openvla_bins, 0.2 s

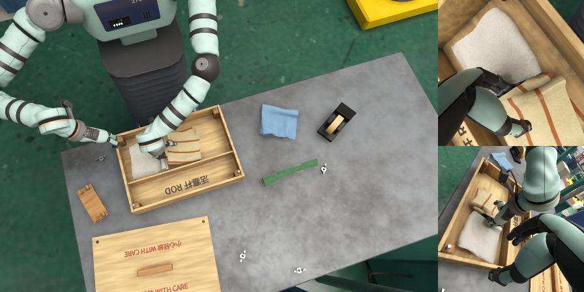R -374 -13 1082, -9 30 95, 99 15 5, 50, tips 13 8 105, 17 71 105, 4 70 105. L -185 10 1246, 59 -8 80, 65 -55 -53, 43, tips 12 -12 105, 17 -67 105, 3 -67 105. Base. Camera 2091, 1 -31 -95

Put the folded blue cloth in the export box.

128 128 128 128 128 128 160 128 128 128 128 128 128 128 128 128 126 128 126 128 128 128 141 128 130 128 128 126 128 128 126 128 128 128 128
